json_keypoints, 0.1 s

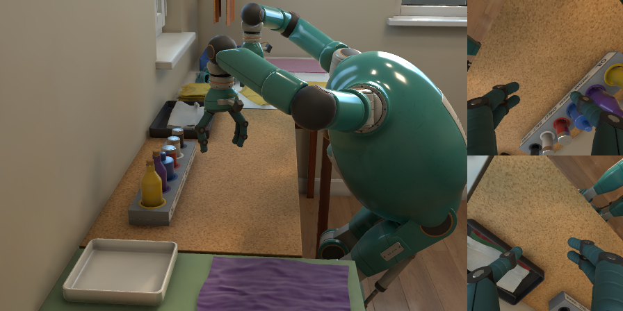R 412 -195 156, 0 0 -100, -75 66 0, 71, tips 0 -45 146, 12 43 147, -12 43 147. L 422 344 148, 1 0 -100, 76 64 1, 80, tips 0 49 146, 12 -48 147, -12 -48 146. Base. Camera 189 1698 663, 14 -92 -37, -99 -15 0
{"right": {"points": [412.4, -194.8, 276.2, 446.7, -225.2, 156.3, 378.0, -165.3, 156.1], "thumb": [0.0, -44.9, 145.7], "index": [11.5, 43.3, 146.9], "middle": [-11.5, 43.5, 146.9]}, "left": {"points": [420.8, 344.5, 268.1, 460.5, 376.6, 148.6, 384.1, 312.2, 147.7], "thumb": [0.0, 48.9, 145.6], "index": [11.5, -48.3, 146.7], "middle": [-11.5, -48.1, 146.3]}, "base": [0.0, 0.0, 0.000]}

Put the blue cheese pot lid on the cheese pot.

{"right": {"points": [412.3, -194.7, 276.4, 446.7, -225.2, 156.6, 377.8, -165.3, 156.3], "thumb": [0.0, -44.7, 145.6], "index": [11.5, 43.5, 146.8], "middle": [-11.5, 43.7, 146.8]}, "left": {"points": [402.5, 346.3, 262.1, 438.9, 382.6, 142.6, 369.0, 310.0, 141.7], "thumb": [0.0, 49.1, 145.5], "index": [11.5, -47.9, 146.7], "middle": [-11.5, -48.8, 146.4]}}
